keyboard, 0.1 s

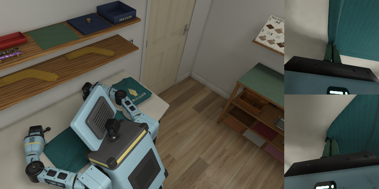R -360 1442 1303, -1 100 0, 71 1 -70, 3. L -615 1442 854, 0 100 1, 73 1 -69, 4. Base. Camera 1456, 6 70 71, 100 -8 0

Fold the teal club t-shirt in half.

R> r5 z2 L> a2 r4 w2 e1 x4
